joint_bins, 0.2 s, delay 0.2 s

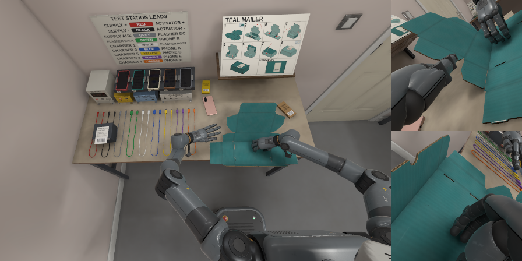R joints 44 43 -67 87 86 -43 -44, 539 -66 839, 2 0 -100, 13 99 0, 38, tips 17 20 124, 26 74 124, 6 75 124, -15 76 121. L joints 61 57 -116 61 31 47 42, 608 262 872, 17 -33 -93, -40 84 -37, 26, tips 58 -103 74, 33 -137 103, 6 -153 102, -22 -144 97. Torso joints 771. Base. Camera 191 300 1940, 41 2 -91, -2 -100 -3

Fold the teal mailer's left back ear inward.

128 128 128 128 128 128 128 109 127 127 128 128 130 128 128 128 128 128 128 128 127 128 128 128 128 128 128 71 128 128 128 128 128 128 128 128 128 128 128 128 128 128 128 128
